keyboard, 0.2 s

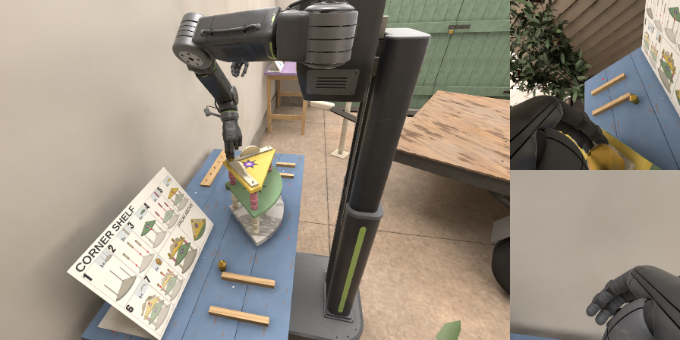R -85 258 1168, -25 85 -47, -89 0 46, 30, tips 13 18 104, 17 61 105, 3 60 105, -10 61 102, -24 62 92. L -107 445 779, 0 100 0, -15 0 99, 21, tips 14 -21 105, 21 -56 106, 5 -55 106, -8 -35 47, -18 -35 43. Base. Camera 729, -2 55 83, 100 4 0

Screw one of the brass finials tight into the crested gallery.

L> d1 q16 z2 thumb 1 5 1 index 0 -4 1 middle 0 -4 1 ring 0 1 0 little 0 2 0
